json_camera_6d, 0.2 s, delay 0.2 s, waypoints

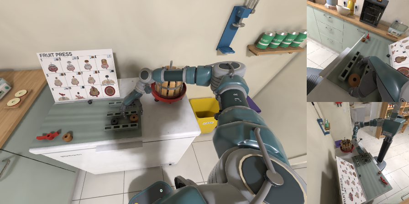R -110 66 626, 7 86 51, -98 16 -13, 67, tips 15 6 125, 24 88 125, 6 88 125, -10 40 66, -21 39 60. Base. Camera 595, 0 -63 -77
{"arm": {"position": [-0.110, 0.066, 0.626], "rotation": [0.198, 0.490, -0.849, -0.977, 0.164, -0.133], "gripper": 0.067, "thumb": [0.015, 0.006, 0.125], "index": [0.024, 0.088, 0.125], "middle": [0.006, 0.088, 0.125], "ring": [-0.010, 0.040, 0.066], "little": [-0.021, 0.039, 0.060]}, "base": [0.000, 0.000, 0.000]}

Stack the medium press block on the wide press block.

{"arm": {"position": [-0.110, 0.073, 0.634], "rotation": [0.197, 0.492, -0.848, -0.978, 0.164, -0.132], "gripper": 0.060, "thumb": [0.015, 0.010, 0.125], "index": [0.024, 0.083, 0.125], "middle": [0.006, 0.083, 0.125], "ring": [-0.010, 0.039, 0.064], "little": [-0.021, 0.039, 0.059]}, "base": [0.000, -0.001, 0.000]}
